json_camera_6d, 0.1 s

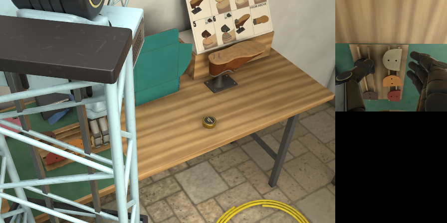R -252 70 1467, -3 74 67, 45 60 -66, 96, tips 0 -61 176, 30 58 178, 0 58 178, -30 58 178. Base. Camera 1095, 2 -74 -67
{"arm": {"position": [-0.252, 0.070, 1.467], "rotation": [0.892, -0.284, 0.351, 0.451, 0.604, -0.657], "gripper": 0.096, "thumb": [0.000, -0.061, 0.176], "index": [0.030, 0.058, 0.178], "middle": [0.000, 0.058, 0.178], "ring": [-0.030, 0.058, 0.178]}, "base": [0.000, 0.000, 0.000]}

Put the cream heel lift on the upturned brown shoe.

{"arm": {"position": [-0.251, 0.077, 1.474], "rotation": [0.892, -0.284, 0.351, 0.451, 0.604, -0.657], "gripper": 0.080, "thumb": [0.000, -0.052, 0.176], "index": [0.030, 0.048, 0.178], "middle": [0.000, 0.048, 0.178], "ring": [-0.030, 0.048, 0.178]}, "base": [0.000, 0.000, -0.001]}
